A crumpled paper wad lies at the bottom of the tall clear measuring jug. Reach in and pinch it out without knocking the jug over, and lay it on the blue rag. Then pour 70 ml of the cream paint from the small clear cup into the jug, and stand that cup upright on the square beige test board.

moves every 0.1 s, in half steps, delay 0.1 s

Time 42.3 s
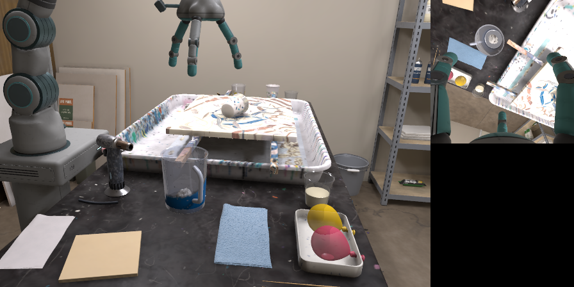C519 R491528483500600500516500599185t500394679i591553679m409553679e388466510

hold
Rt500509504i496498502m504498502
Rt500545512i479490509m521488509
Rt500584508i454478512m544474512
Rt500611486i441471509m556467509
Rt500594470i448474502m550470502
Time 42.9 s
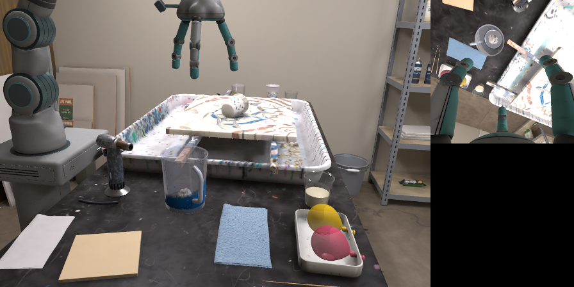C519 R491528483500600500516500599134t500438691i572544687m427542687e388466510

Rt500554474m530482499
Rt500519487
Rt500508493m505497499
Rt500506495i498499500
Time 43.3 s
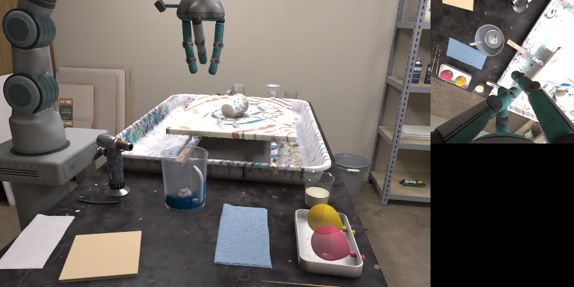C519 R491528483500600500516500599039t500530663i522518689m475514690e388466510

R498508496500520500500
R495520491500552500500
R491526488500572500500
R491528488500576500500
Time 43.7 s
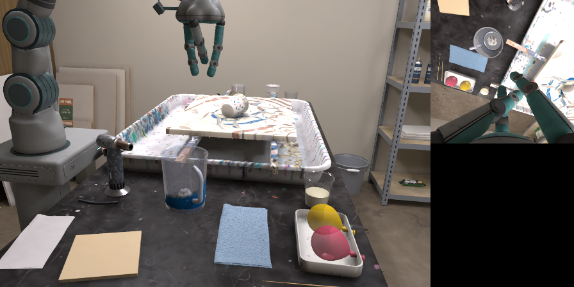C519 R491530482500600500534500594040t500536659i521518690m477513689e388466510

R493528487500576500500
R493530487500576500500
R490528487500576500500
R490528487500576500500
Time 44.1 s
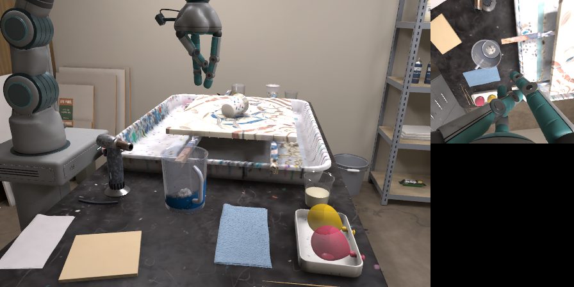C519 R489538479500600500585500553040t500536658i520518690m477513689e386466509

R491528488500576500500
R493528487500576500500
R493528487500576500500
R493528487500576500500
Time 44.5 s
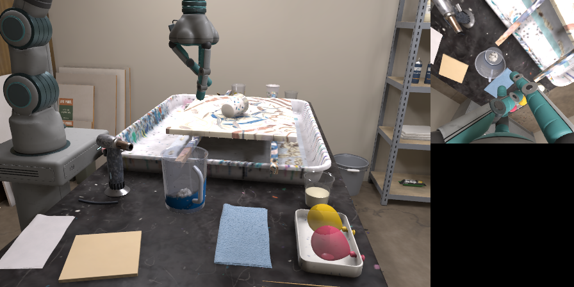C519 R487544476500600500600500498040t500536658i520518690m477513689e385466509

R491528488500576500500
R491528488500578500500
R491528488500578500500
R493528487498576499500
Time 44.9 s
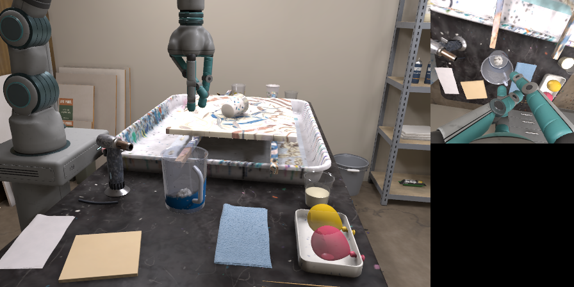C519 R485550473500600500582501442040t500536658i520518690m477513689e385466508

R491528485498576499500
R490528487500576500500
R491530488500576500500
R494528488498576499500
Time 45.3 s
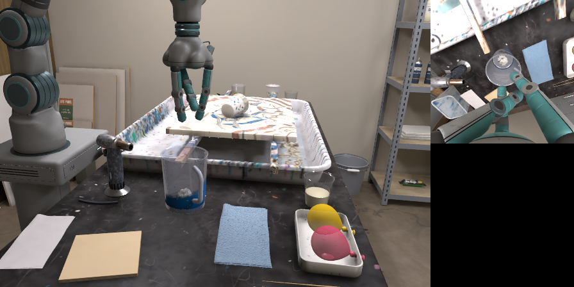C519 R483557470500600500536500407040t500536658i520518690m477513689e385467508

R491528488498576499500
R490528487500576500500
R491528485500576500500
R493528487499576502500
